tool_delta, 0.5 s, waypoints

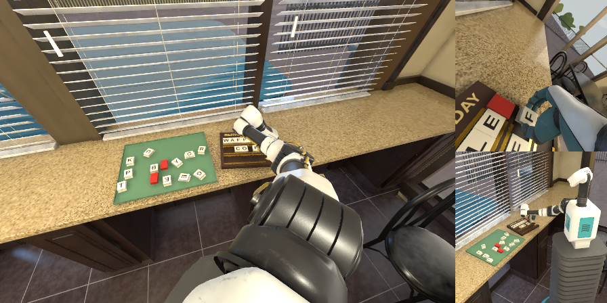R 203 630 652, 0 100 1, 100 0 2, 29, tips 15 25 124, 24 68 125, 6 69 125, -10 43 56, -22 42 51. Base. Head -56 46. Camera 676, 0 72 69, 100 0 0

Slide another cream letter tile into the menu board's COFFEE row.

R499500504500499500485t502516496i498491498m500492497r500499500l501499501 B500500500 E501500
